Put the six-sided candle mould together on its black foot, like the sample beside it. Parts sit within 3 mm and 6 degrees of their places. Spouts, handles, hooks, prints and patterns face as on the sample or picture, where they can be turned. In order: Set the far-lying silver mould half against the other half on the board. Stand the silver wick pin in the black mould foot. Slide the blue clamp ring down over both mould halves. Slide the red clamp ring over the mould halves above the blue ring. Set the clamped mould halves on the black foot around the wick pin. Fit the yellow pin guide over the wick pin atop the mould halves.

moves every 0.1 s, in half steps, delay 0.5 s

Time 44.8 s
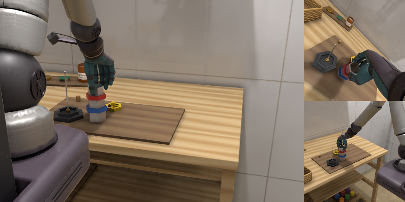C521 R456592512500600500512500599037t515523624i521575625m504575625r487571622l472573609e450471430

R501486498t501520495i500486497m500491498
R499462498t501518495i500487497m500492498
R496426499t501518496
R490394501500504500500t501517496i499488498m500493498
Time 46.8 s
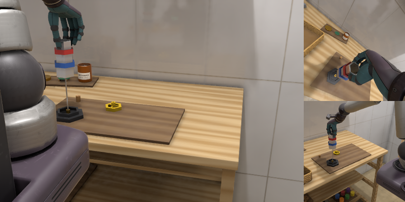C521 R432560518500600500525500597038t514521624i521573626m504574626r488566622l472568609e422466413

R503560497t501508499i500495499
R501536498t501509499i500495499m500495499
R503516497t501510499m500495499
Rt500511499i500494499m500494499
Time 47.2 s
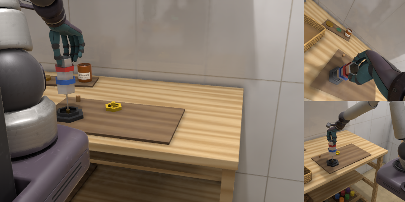C521 R432572518500600500525500597039t514519625i521573626m504573626r487567622l472569609e420468419

Rt500512498i500494499m500494498
Rt500513498i500493499
Rt500514498m500494498
Rt500515498m500493498
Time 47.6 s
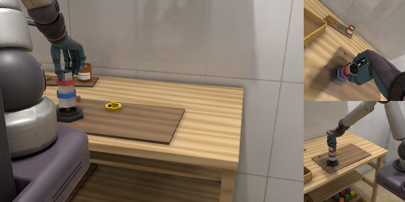C521 R432582518500600500525500597039t515518625i521572626m504572626r487570622l472572609e418471425

Rt500516497i500492498
Rm500493497
Rt500517496m500492497
Rt500518496i500491498
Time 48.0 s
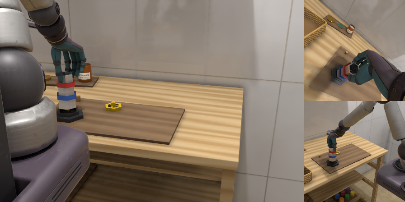C521 R432583518500600500525500597039t515518625i521572626m504572626r487570622l472572609e418472425

Rt500519495
Rm501492497
Rt501520495i499490498m501491497
Rt501521495
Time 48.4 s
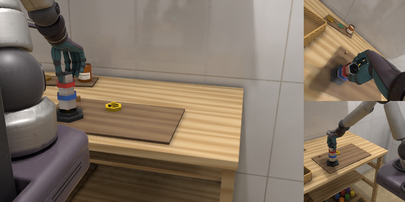C521 R432583518500600500525500597038t515519625i521572626m504572626r487570622l472572609e418472425

Rt501522495i499489498
R499502498t501523495i500489498m500490497
R499508498
R499516498t501524495i500488498m500489497
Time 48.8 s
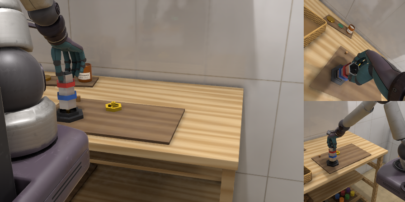C521 R432583518500600500525500597038t515519624i521572625m504572625r487570622l472572609e418472425

R499520498t501525495
R501524498i500487497
R501526498t502526494m501488496
R501522498i500486497
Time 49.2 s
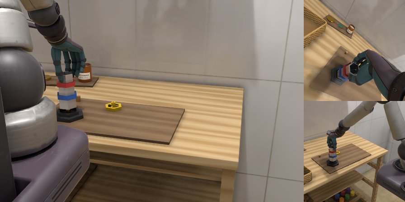C521 R432583518500600500525500597038t515519624i521572626m504572625r487570622l472572609e418472425

Rt502527493m501487496
Ri499486497
R501504498t502528492i499485496m500486496
Rt502529492
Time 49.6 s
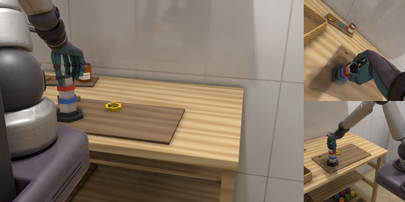C521 R432586518500600500525500597038t515520625i521572626m504572626r487570622l472572609e418473427

Ri499485496m500486495
Rt503530491i499485496
Rt503531491m501486495
Rt504532490i500484496m501485495
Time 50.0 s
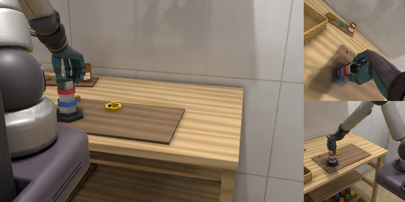C521 R432589518500600500525500597037t514520625i522572626m504572626r487570622l472572609e417474429

hold
Rt504533490m500485495
hold
Ri499483496
Rt503521494i499496498m500497497r500512500l501513500
R499500498t503512497i499506499m500507498r500514501l500519499
R501498498t503508498i499509500m500509499r500514500
Rt502503499i499509500m500508499r500510500l500507499
R501484498t502497500i500508500m500507499r500506499
